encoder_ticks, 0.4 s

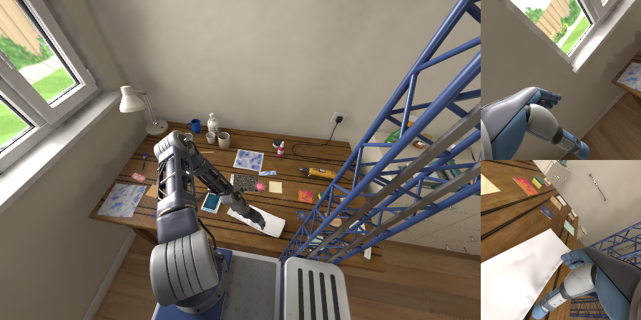R joints 60 87 -32 117 29 1 94, 68 -441 59, -3 1 -100, -98 22 3, 81, tips 13 -10 103, 17 89 104, 4 90 105, -10 90 102. L joints -7 7 31 106 -38 43 59, 623 -99 596, 0 0 -100, -100 0 0, 81, tips 13 10 103, 18 -89 104, 3 -89 105, -11 -90 102. Torso joints 728. Camera 75 -77 964, 11 -63 -77, -99 -17 0
2733,3034,1689,3380,2382,2054,3118,81,13,-10,103,17,89,104,4,90,105,-10,90,102,1971,2129,2401,3256,1617,2534,2722,81,13,10,103,18,-89,104,3,-89,105,-11,-90,102,728

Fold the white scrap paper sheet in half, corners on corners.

2863,3016,1689,3417,2325,1945,3059,81,13,-10,103,17,89,104,4,90,105,-10,90,102,1971,2130,2401,3256,1617,2534,2722,81,13,10,103,18,-89,104,3,-89,105,-11,-90,102,728
